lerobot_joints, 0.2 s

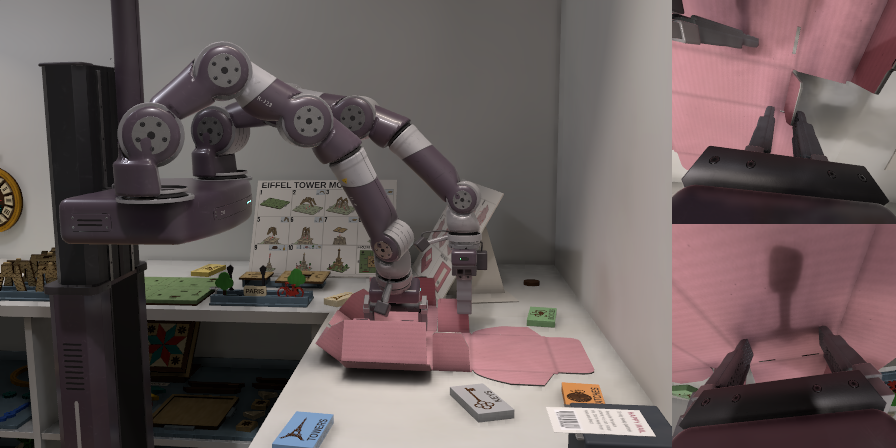R joints -21 50 59 43 52 29 -115, 453 57 779, 0 42 -91, -100 0 0, 93. L joints -7 71 17 46 0 45 5, 588 120 820, 1 -1 -100, 3 100 -1, 28. Torso joints 764. Base. Camera 551 -1348 1208, -15 98 -15, 99 15 -2
{"right_j1.pos": -21.4, "right_j2.pos": 49.8, "right_j3.pos": 59.2, "right_j4.pos": 42.5, "right_j5.pos": 52.4, "right_j6.pos": 29.1, "right_j7.pos": -115.1, "right_grip.pos": 99, "left_j1.pos": -7.3, "left_j2.pos": 71.3, "left_j3.pos": 16.8, "left_j4.pos": 46.1, "left_j5.pos": 0.4, "left_j6.pos": 45.1, "left_j7.pos": 5.4, "left_grip.pos": 30, "t1.pos": 763.7, "forward.pos": 0.0, "left.pos": 0.0, "turn_left.pos": 0.0}

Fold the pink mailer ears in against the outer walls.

{"right_j1.pos": -21.6, "right_j2.pos": 50.7, "right_j3.pos": 59.5, "right_j4.pos": 41.9, "right_j5.pos": 52.9, "right_j6.pos": 28.7, "right_j7.pos": -115.6, "right_grip.pos": 100, "left_j1.pos": -7.3, "left_j2.pos": 71.8, "left_j3.pos": 16.3, "left_j4.pos": 45.5, "left_j5.pos": 0.4, "left_j6.pos": 45.9, "left_j7.pos": 5.3, "left_grip.pos": 24, "t1.pos": 763.2, "forward.pos": 0.1, "left.pos": 0.1, "turn_left.pos": 0.0}
